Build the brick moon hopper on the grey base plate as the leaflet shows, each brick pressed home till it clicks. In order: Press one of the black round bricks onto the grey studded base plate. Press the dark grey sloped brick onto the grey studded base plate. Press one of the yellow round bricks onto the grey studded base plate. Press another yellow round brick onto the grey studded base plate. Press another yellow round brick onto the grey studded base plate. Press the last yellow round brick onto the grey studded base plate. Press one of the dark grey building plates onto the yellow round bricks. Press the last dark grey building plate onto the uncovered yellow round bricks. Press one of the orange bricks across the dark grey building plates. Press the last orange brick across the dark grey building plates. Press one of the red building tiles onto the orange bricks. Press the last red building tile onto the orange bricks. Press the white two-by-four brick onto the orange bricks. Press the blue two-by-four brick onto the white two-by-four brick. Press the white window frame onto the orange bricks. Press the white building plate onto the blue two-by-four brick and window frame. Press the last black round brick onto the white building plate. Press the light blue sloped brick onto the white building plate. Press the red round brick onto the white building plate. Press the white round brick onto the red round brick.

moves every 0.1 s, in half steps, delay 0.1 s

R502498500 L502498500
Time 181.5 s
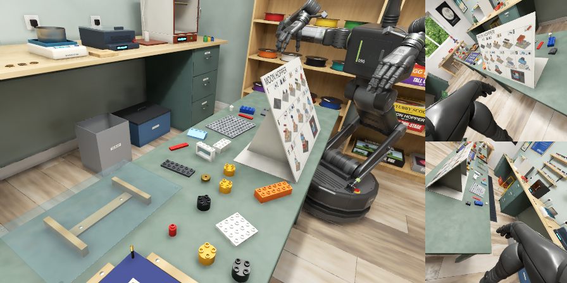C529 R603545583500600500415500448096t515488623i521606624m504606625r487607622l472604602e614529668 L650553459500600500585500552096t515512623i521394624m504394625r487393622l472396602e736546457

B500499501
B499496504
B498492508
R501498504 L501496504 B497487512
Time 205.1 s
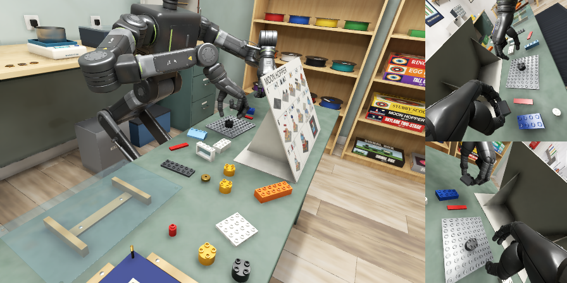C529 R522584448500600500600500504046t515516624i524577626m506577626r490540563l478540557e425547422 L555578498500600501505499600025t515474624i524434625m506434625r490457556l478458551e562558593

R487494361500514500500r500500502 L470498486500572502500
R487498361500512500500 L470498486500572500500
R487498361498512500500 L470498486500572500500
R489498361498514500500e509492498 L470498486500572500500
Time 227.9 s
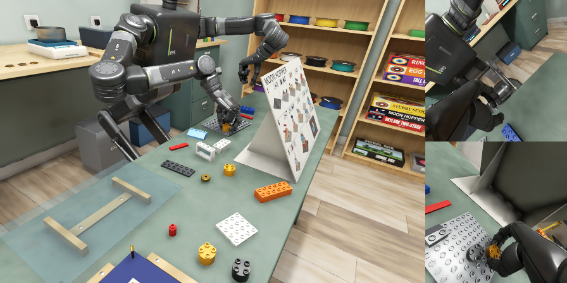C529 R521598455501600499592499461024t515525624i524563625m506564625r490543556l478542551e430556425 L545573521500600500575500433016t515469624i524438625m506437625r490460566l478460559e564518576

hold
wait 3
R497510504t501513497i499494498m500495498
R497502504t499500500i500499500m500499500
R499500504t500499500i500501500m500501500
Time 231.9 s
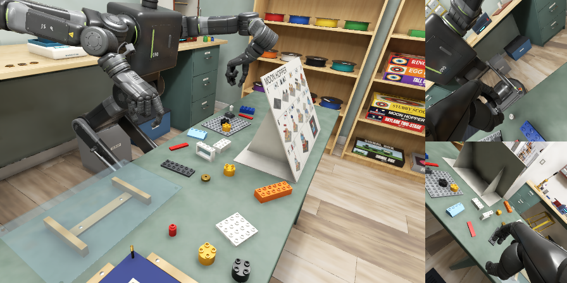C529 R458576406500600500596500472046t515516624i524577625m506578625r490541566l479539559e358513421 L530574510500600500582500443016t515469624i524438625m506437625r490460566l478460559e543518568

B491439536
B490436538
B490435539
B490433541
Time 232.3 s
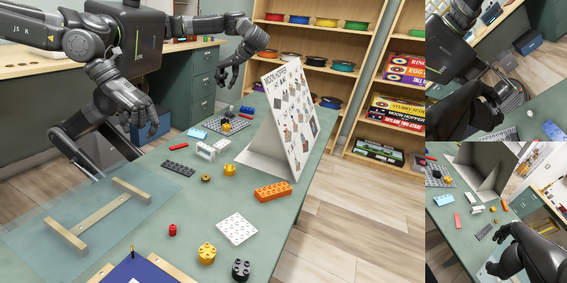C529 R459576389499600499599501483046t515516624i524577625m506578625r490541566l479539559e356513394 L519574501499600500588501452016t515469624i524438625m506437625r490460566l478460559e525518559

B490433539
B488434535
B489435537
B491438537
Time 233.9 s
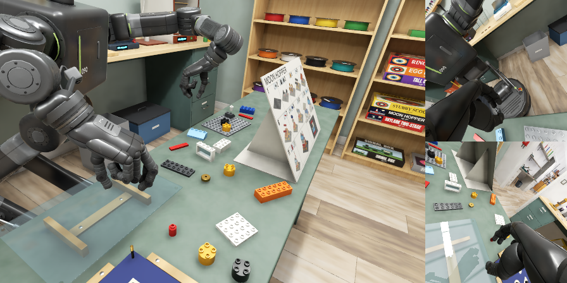C529 R466576339500600500599500514046t515516624i524577625m506578625r490541566l479539559e367512310 L489573463500600500598500481016t515469624i524438625m506437625r490460566l478460559e476518519

hold
hold
hold
hold
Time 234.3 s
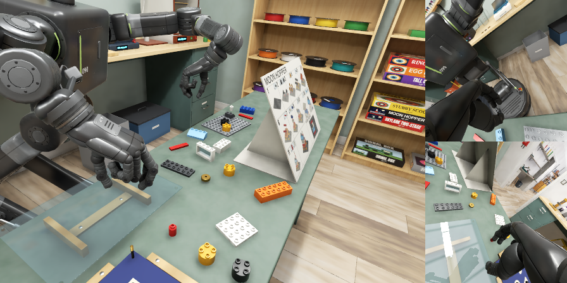C529 R466576339500600500599500514046t515516624i524577625m506578625r490541566l479539559e367512310 L489573463500600500598500481016t515469624i524438625m506437625r490460566l478460559e476517519

hold
R492502490 L496496507t500502500i500498500m500499500
R485502481500502500500 L496490522t500507500i500493500m500493500
R466502457500506500500 L496480550t500512500i500487500m500488500e483490546
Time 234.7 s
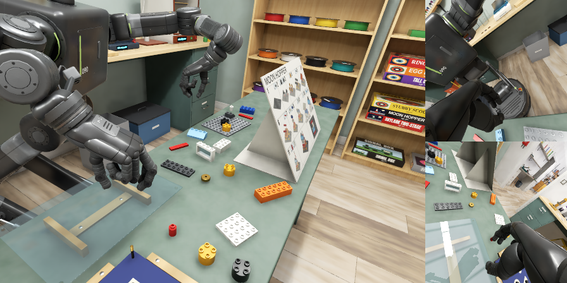C529 R465576338500600500599500513046t515516624i524577625m506578625r490541566l479539559e366512311 L489573464500600500598500481018t515470624i524437625m506436625r490460566l478460559e476517520

R446502434500510500500 L497478579t500513500i500487500m500487500e471472564
R426502408500514500500 L495484599m500492500e462476578
R415502394500516500500 L495496599e463492574
R409502384500518500500 L495514575e473508556
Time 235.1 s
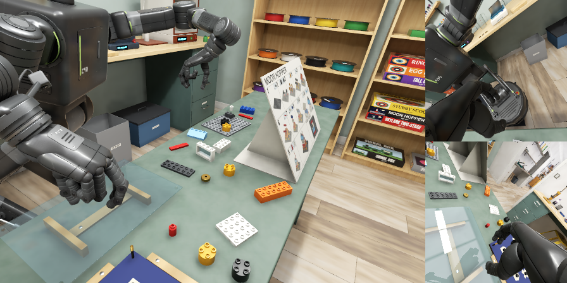C529 R454576324500600500600500506046t515516624i524577625m506578625r490541566l479539559e355508317 L488569480500600500598500481045t515483624i524423625m506423625r490460566l478460559e471513531

R411502385500516500500 L498524542
R411504385500516500500 L497526516
R411502385500516500500 L500518502
R409502384500518502500 L498510498
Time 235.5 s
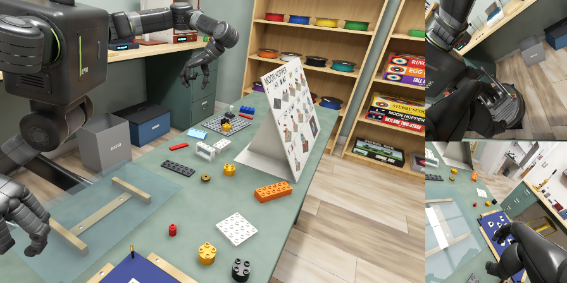C529 R437576302501600500600499494046t515516624i524577625m506578625r490541566l479539559e341511326 L488573489500600500598500481046t515484624i524423625m506423625r490460566l478460559e466514539

R407502384500518502500
R408502386500518502500
R410504386500516500500
R409504384498516500500
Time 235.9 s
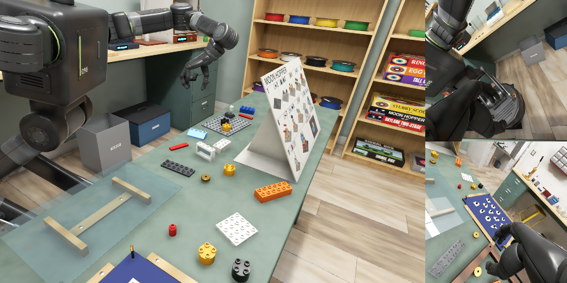C529 R419575279500600500598500481046t515516624i524577625m506578625r490541566l479539559e336517330 L488574489500600500598500481046t515484624i524423625m506423625r490460566l478460559e467515539

R411504385498518502500
R410502386500518502500
R410502386500518502500
R412504389500518500500
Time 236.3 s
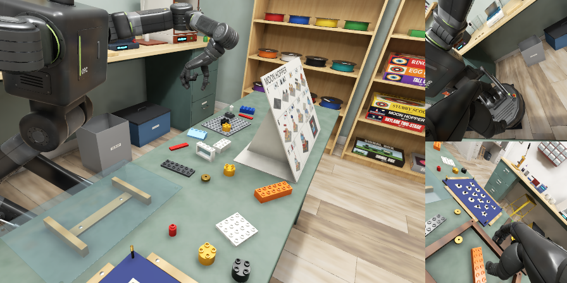C529 R401575256501600500595500470046t515516624i524577625m506578625r490541566l479539559e338523327 L488574489500600500598500481046t515484624i524423625m506423625r490460566l478460559e467515539

R417506394500516500500
R433518413498512502500
R452534435498510502500
R472556464
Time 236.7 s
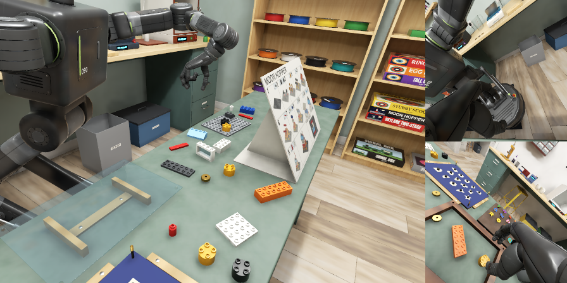C529 R386577238501600500592499461046t515516624i524577625m506578625r490541566l479539559e347528319 L488574489500600500598500481046t515484624i524423625m506423625r490460566l478460559e467515539

R487566481
R496556491
R497536495
R496518497
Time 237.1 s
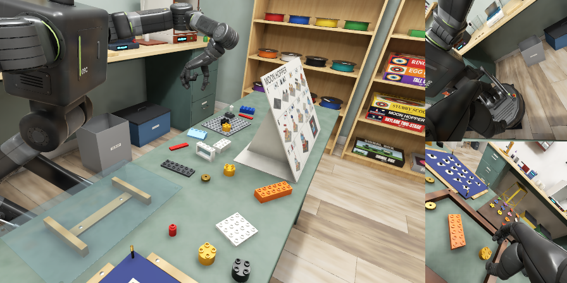C529 R384588235501600500591499459046t515516624i524577625m506578625r490541566l479539559e351534316 L488574489500600500598500481046t515484624i524423625m506423625r490460566l478460559e467515539

R497510495
hold
hold
hold
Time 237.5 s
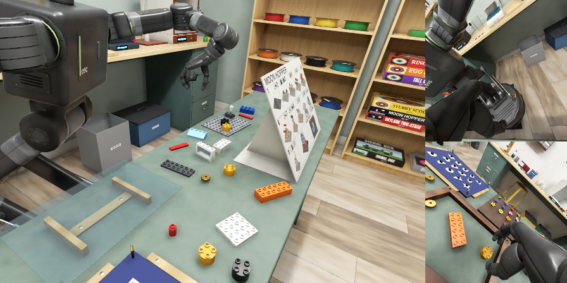C529 R384589235500600500591500459046t515516624i524577625m506578625r490541566l479539559e351535316 L488574489500600500598500481046t515484624i524423625m506423625r490460566l478460559e467515539

hold
L496502497
R497506493 L497502495
R496510491 L497504495
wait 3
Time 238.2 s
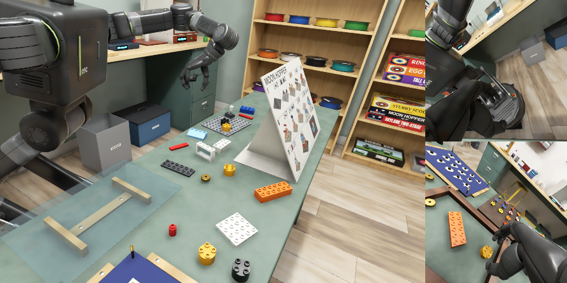C529 R384590234500600500591500459046t515516624i524577625m506578625r490541566l479539559e352536316 L488574489500600500598500481046t515484624i524423625m506423625r490460566l478460559e467515539

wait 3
R499512496
R501520494
R501530494500502500500
R501534494
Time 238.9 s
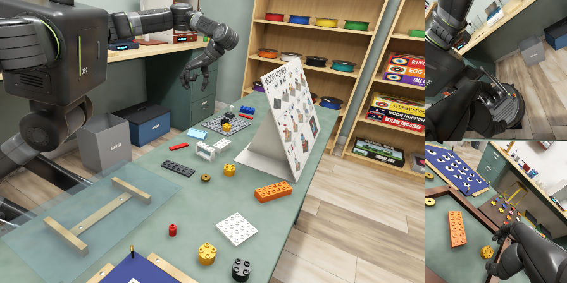C529 R384591234500600500591500459046t515516624i524577625m506578625r490541566l479539559e352536316 L488574489500600500598500481046t515484624i524423625m506423625r490460566l478460559e467515539

R501536496
R499532496t500503500i500497500m500498500
R499526496t500505500i500495500m500496500
R497518495i500495500m500496500
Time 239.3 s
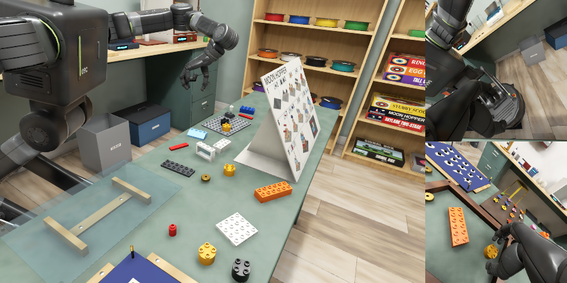C529 R385597234500600499591500458045t515517624i524577625m506577625r490541566l479539559e353539316 L488574489500600500598500481046t515484624i524423625m506423625r490460566l478460559e467515539

R497512495t500504500i500495500m500496500
Rt500504500i500495500m500496500
Rt500504500i500495500m500496500
Rt500504500i500495500m500496500
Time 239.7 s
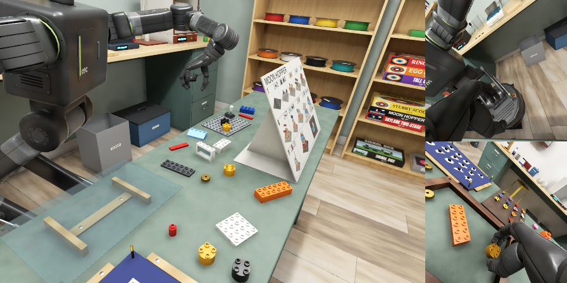C529 R385599234500600499591500459033t515522624i524570625m506572625r490541566l479539559e353541316 L488574489500600500598500481046t515484624i524423625m506423625r490460566l478460559e467515539

Rt500504500i500495500m500496500
Rt500499500i499500500m500496500
Ri500501500m500496500
R497500495t501506499i499497499m500499500r500500499
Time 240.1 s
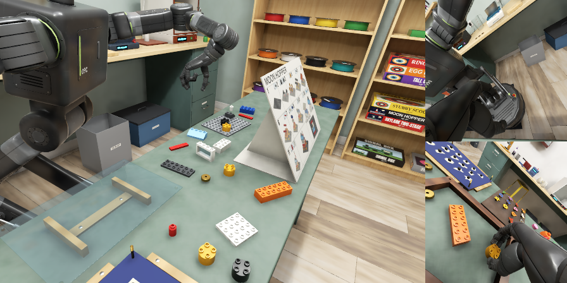C529 R385599234500600499591500459027t515524625i524566626m506568625r490541566l479539559e353541316 L488574489500600500598500481046t515484624i524423625m506423625r490460566l478460559e467515539

R499492496t501516496i499492498m500497498r500500497l500501498e489476502
R507470507500498500500t501517496i499492498m500496498l501500497
R517444526500494500500t501516496i499491498m500494498r500500497l501501497
R532430553500488500500t502516496i499490498m500492498r500500497l501501498
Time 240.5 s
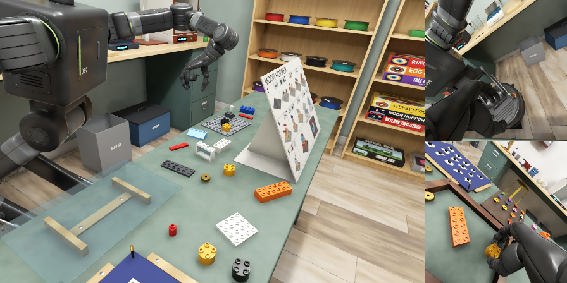C529 R386596235500600500591500459025t514526624i524566625m506567625r490541564l479539558e352538316 L488574488500600500598500481046t515484624i524423625m506423625r490460566l478460559e467515539

R551432583502482500500t502518495i499489497m500492497r500500497l500500498
R567452607502478498500t503520494m499491496r500500497l500500498
R573478616502478498500t503523493i498488496m499490496r500500497l500500498
R576496619500476498500l500501498
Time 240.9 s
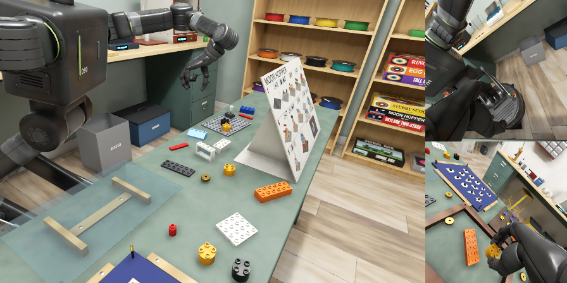C529 R395582251500600499595500469024t514526624i524565625m506567625r490541561l479540555e340528324 L488574489500600500598500481046t515484624i524423625m506423625r490460566l478460559e467515539

R576504619500476498500t503524492r500501497l500501498e474468529
R576506619502476498500l500501498
R576506621502476498500
R576504621502476498500t503523493r499501499l500501499
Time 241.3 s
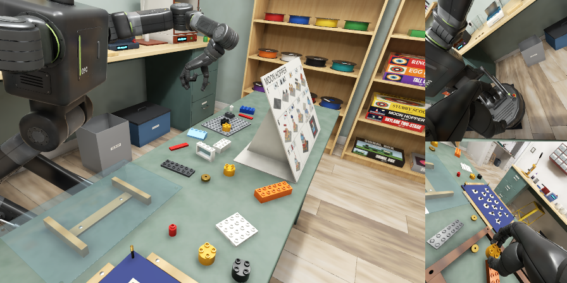C529 R411581275500600499599500485024t515527624i524565625m506567625r490541557l479541552e334523331 L488574489500600500598500481046t515484624i524423625m506423625r490460566l478460559e467515539

R574504621502476498500
R574504621502476498500
R576504621500476500500
R576504621500476500500
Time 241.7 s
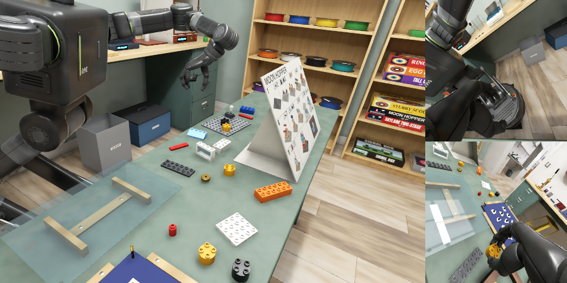C529 R426582300500600500600500501024t515527624i524565625m506567625r490542556l478542551e334519331 L488574489500600500598500481046t515484624i524423625m506423625r490460566l478460559e467515539

R576504621502476498500
R576502621502476498500
R572502618502476498500e584486437
R572502618502476498500e595502431
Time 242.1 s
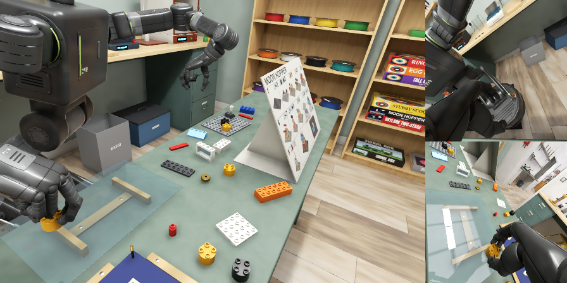C529 R442582325500600499598500518024t515527624i524565625m506567625r490542556l478542551e343512324 L488574489500600500598500481046t515484624i524423625m506423625r490460566l478460559e467515539

R573502616500476498500e616522427
R574504619500476500500e636542423
R574502619500478500500 L498500498
R574500619502478498500
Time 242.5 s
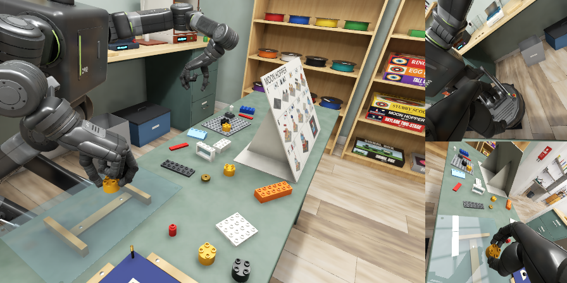C529 R458582350500600499594501535024t515527624i524565625m506567625r490542556l478542551e364515311 L488574489500600500598500481046t515484624i524423625m506423625r490460566l478460559e467515539

R576500619502478498500
R574502619500478498500
R576502621500476498500
R574502621500476498500
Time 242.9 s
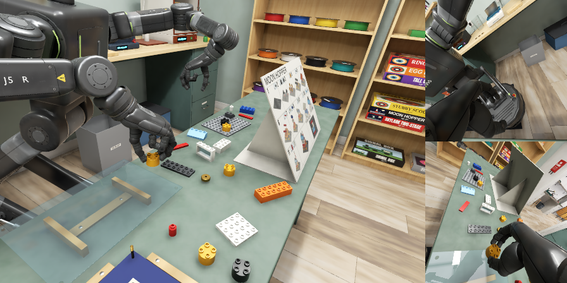C529 R473582375500600500587500549024t515527624i524565625m506567625r490542556l478542551e397529303 L488574488500600500598500481046t515484624i524423625m506423625r490460566l478460559e467515539

R574502621500476500500e692560562 L496500497
R574502623500476500500
R574500621500476498500
R572502620502476498500i498487496r500501499
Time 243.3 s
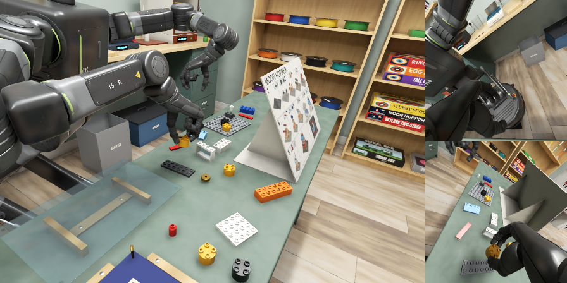C529 R489582399499600499578501563024t515527624i524565625m506567625r490542556l478542551e432541313 L488574488500600500598500481046t515484624i524423625m506423625r490460566l478460559e467515539

R572502620502476498500
R574500623500476498500
R576500623500476498500e603502628
R576502621500476498500e590496632
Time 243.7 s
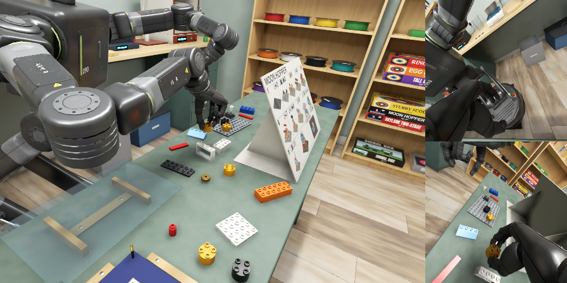C529 R504582424500600500566500575024t515527624i524565625m506567625r490543556l478542551e456546333 L488574488500600500598500481046t515484624i524423625m506423625r490460566l478460559e467515539

R576502621502476498500
R572502618502476498500
R571500614502478498500
R562508600502480498500
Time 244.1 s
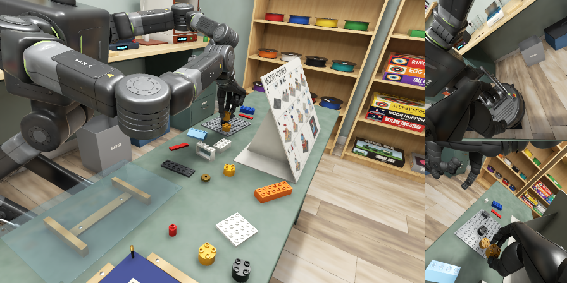C529 R520582449499600500553501585024t515527624i524565625m506567625r490543556l478542551e471546358 L488574489500600500598500481046t515484624i524423625m506423625r490460566l478460559e467515539

R548524577500484498500
R530544547
R513562519503496496500
R502562500
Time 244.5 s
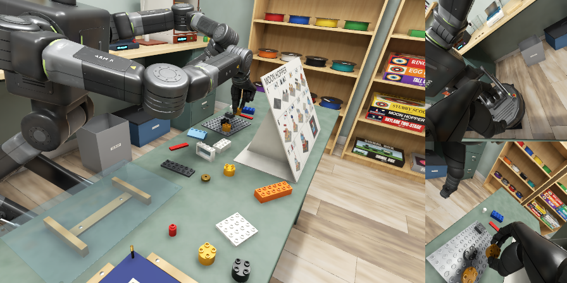C529 R530586466499600499543501590024t515527624i524565625m506567625r490543556l478542551e475546379 L488574489500600500598500481046t515484624i524423625m506423625r490460566l478460559e467515539

R499546496
R498524498
R496510497500500500500
hold
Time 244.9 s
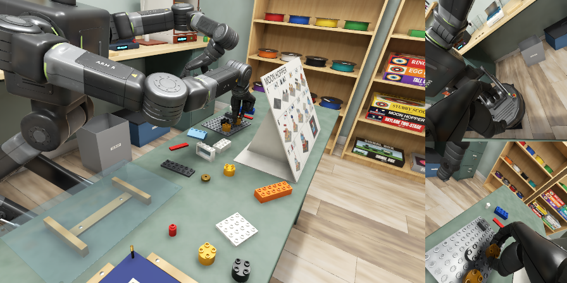C529 R531595467500600500543500590024t515527624i524565625m506567625r490543556l478542551e474551380 L488574488500600500598500481046t515484624i524423625m506423625r490460566l478460559e467515539

hold
hold
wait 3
R496502499502502500500e502494523
R494502501504504501500
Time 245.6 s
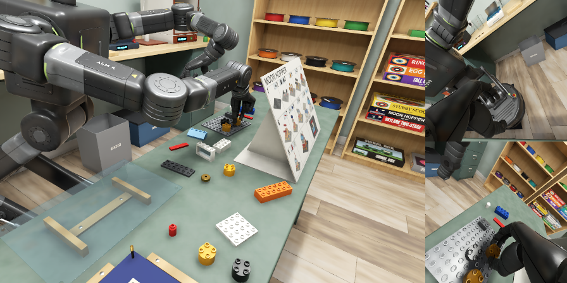C529 R531596467500600500543500590024t515527624i524565625m506567625r490543556l478542551e474551380 L488574488500600500598500481046t515484624i524423625m506423625r490460566l478460559e467515539

R494500499504504501500
R495502497
R496504497
R496508499
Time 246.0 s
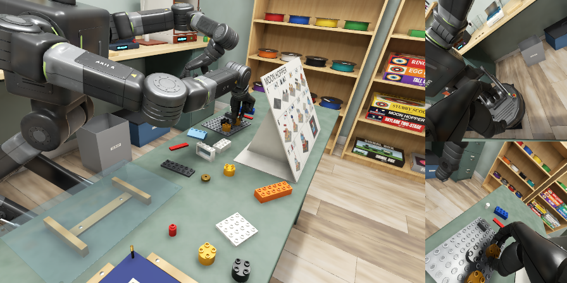C529 R531596467499600502545498590024t515527624i524565625m506567625r490543556l478542551e474551379 L488574488500600500598500481046t515484624i524423625m506423625r490460566l478460559e467515539

hold
R496504497
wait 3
R496508497
R496512497
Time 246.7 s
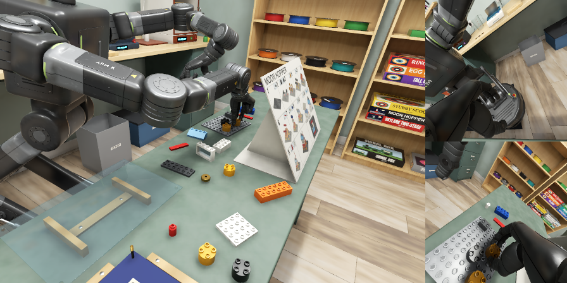C529 R531597467499600502544498590024t515527624i524565625m506567625r490543556l478542551e474552379 L488574488500600500598500481046t515484624i524423625m506423625r490460566l478460559e467515539

R496516497
R496522497
R496524497
R496524497
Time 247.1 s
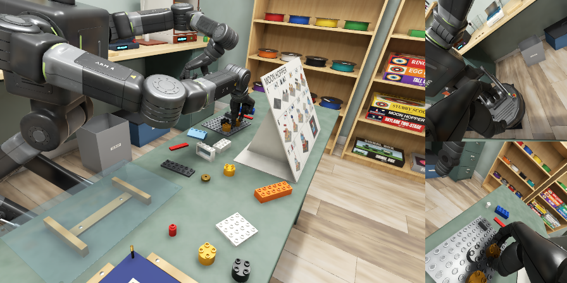C529 R531598467500600503545498590024t515527624i524565625m506566624r490543556l478542551e474552380 L488574488500600500598500481046t515484624i524423625m506423625r490460566l478460559e467515539

hold
hold
R497522495
hold
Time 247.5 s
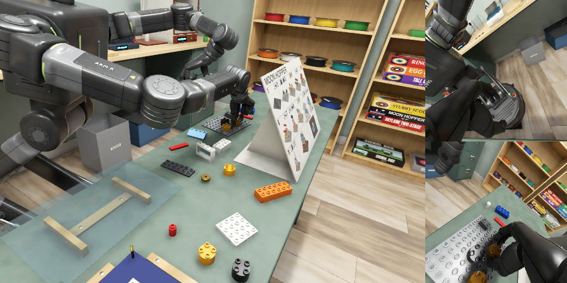C529 R531598467500600503545498590024t515526624i524564625m506566624r490543556l478542551e473553380 L488574488500600500598500481046t515484624i524423625m506423625r490460566l478460559e467515539

hold
R497512495t501512497i499494499m500496499
R497504495t499500500i500499500m500499500
R496502497t500499500i500501500m500501500
Rt500499500i500501500m500502500
R495500497t500499500i500502500m500502500
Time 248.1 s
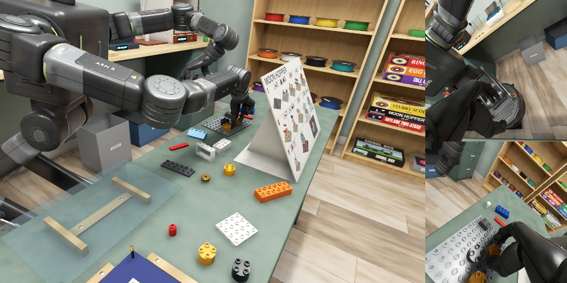C529 R531598468499600502545498590027t515524624i524565625m506566624r490543556l478542551e474552380 L489574489500600500598500481046t515484624i524423625m506423625r490460566l478460559e467515539

R495498497t500498500i500503500m500503500
R495490495t500492500i500511500m500509501r500499504l501498502
R496476491i499510500l501498503
R491448472t500495500r500498507l501498506
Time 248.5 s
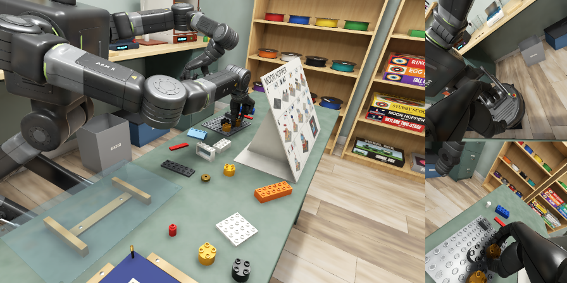C529 R531598467499600502544499590034t515521624i524570625m506571624r490543557l478541551e474552380 L488574488500600500598500481046t515484624i524423625m506423625r490460566l478460559e467515539

R486426446
R481422409r500501503l500499503e499464435
R475434379r500500502l500500502e489470412
R473460360r500500502l500500502e475486401
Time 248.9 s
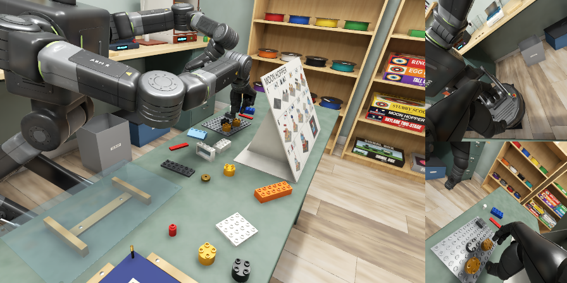C529 R529585458500600502545498590046t515516624i524577625m506577625r490541563l479539557e473547369 L488574489500600500598500481046t515484624i524423625m506423625r490460566l478460559e467515539

R471484356r500499502e462500403
R469500355498500502500
R470502353
R470504351
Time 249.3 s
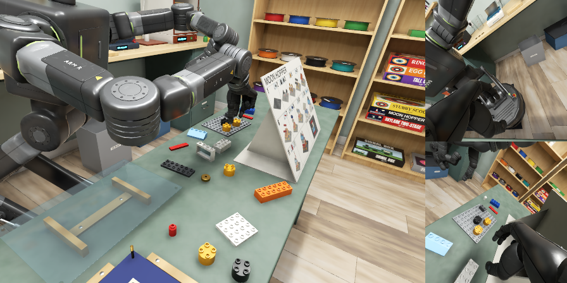C529 R524579430500600502545498589046t515516624i524577625m506577625r490541565l479539559e465546345 L488574488500600500598500481046t515484624i524423625m506423625r490460566l478460559e467515539

R472502352500498500500
R472504352e438492431
R472504352
R472502354
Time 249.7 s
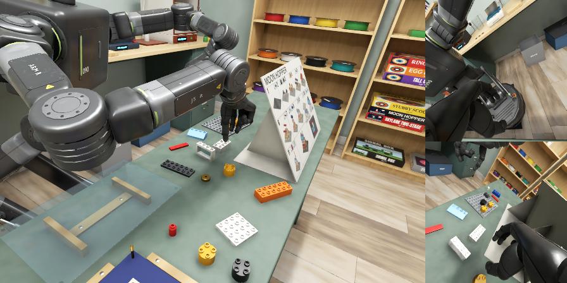C529 R518579400500600501544499590046t515516624i524577625m506577625r490540566l479539559e449546326 L488574488500600500598500481046t515484624i524423625m506423625r490460566l478460559e467515539

R470502353
R471504356498498502500
R471504356
R471502356e460484478
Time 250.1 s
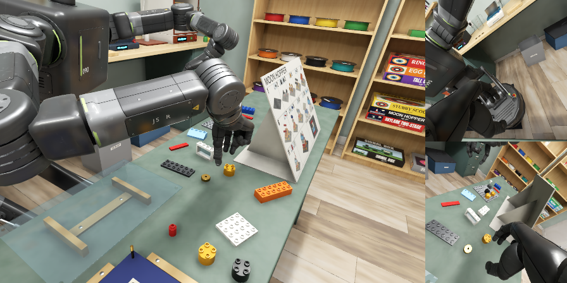C529 R513579371500600501544499590046t515516624i524577625m506577625r490540566l479539559e434544314 L488574488500600500598500481046t515484624i524423625m506423625r490460566l478460559e467515539

R472502354e463480480
R471502356
R472504364
R479510392
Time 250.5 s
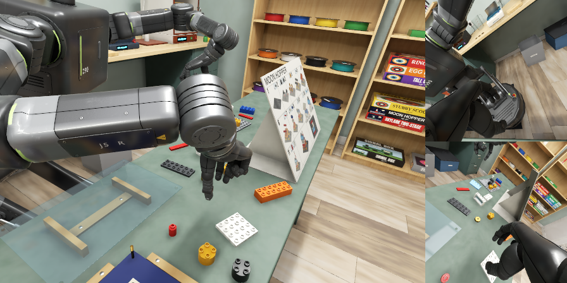C529 R508579342500600501544499590046t515516624i524577625m506577625r490540566l479539559e422540309 L488574488500600500598500481046t515484624i524423625m506423625r490460566l478460559e467515539

R483518419
R490536455
R494550478498500500500
R497546495
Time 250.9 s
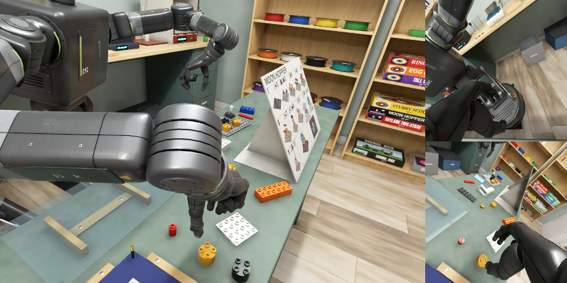C529 R505582324500600501543499590046t515516624i524577625m506577625r490540566l479539559e420540308 L488574488500600500598500481046t515484624i524423625m506423625r490460566l478460559e467515539

R498532500
R498516500
hold
hold
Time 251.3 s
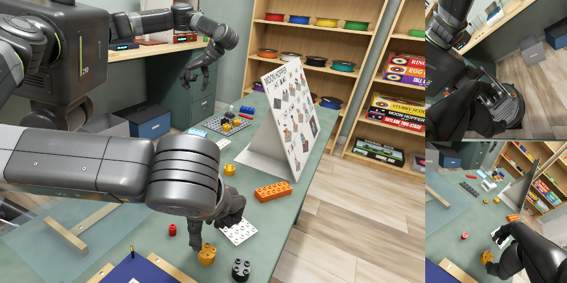C529 R505589324500600500543500590046t515516624i524577625m506577625r490540566l479539559e419542308 L488574488500600500598500481046t515484624i524423625m506423625r490460566l478460559e467515539

hold
hold
R498502500
R498500502
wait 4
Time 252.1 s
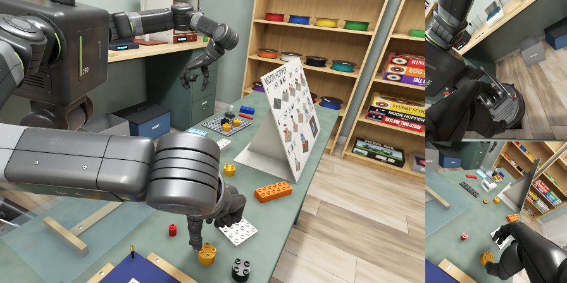C529 R505589324500600500543500590046t515516624i524577625m506577625r490540566l479539559e419541308 L488574488500600500598500481046t515484624i524423625m506423625r490460566l478460559e467515539

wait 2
R499504496
R500508492
R502516490
R502524488
R502530490
